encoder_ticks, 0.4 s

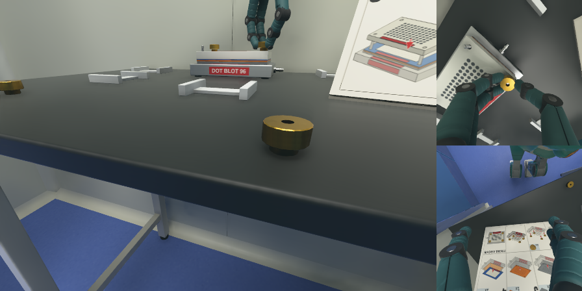R joints 160 80 -73 119 138 -107 -7, 330 -172 257, 0 0 -100, 0 100 0, 126, tips 0 -75 146, 12 74 147, -12 74 147. L joints 118 76 -66 90 -82 100 -74, 572 282 74, 0 1 -100, -45 -89 -1, 15, tips 0 16 145, 12 -17 147, -12 -15 146. Torso joints 288. Base. Head 40 25. Camera 155 59 51, 69 58 -42, 64 -77 0
3867,2959,1222,3401,3615,827,1966,126,0,-75,146,12,74,147,-12,74,147,3388,2914,1293,3071,1118,3190,1202,15,0,16,145,12,-17,147,-12,-15,146,288,0,0,2048,2503,2333

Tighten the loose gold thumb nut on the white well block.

3867,2959,1221,3401,3615,827,1966,126,0,-75,146,12,74,147,-12,74,147,3370,2918,1316,3075,1112,3193,600,0,0,7,142,12,-7,143,-12,-10,144,288,0,0,2048,2503,2333
